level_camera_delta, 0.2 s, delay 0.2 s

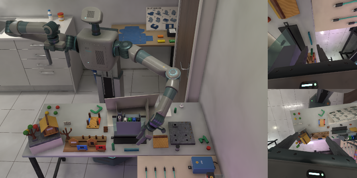R -517 906 1392, 0 100 0, 97 0 -26, 128. L 2 1345 1087, -47 88 9, -4 8 -100, 40. Base. Camera 1491, -1 63 77, 100 2 0

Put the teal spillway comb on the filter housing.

R500500500 L505578524492494504500 B500500500
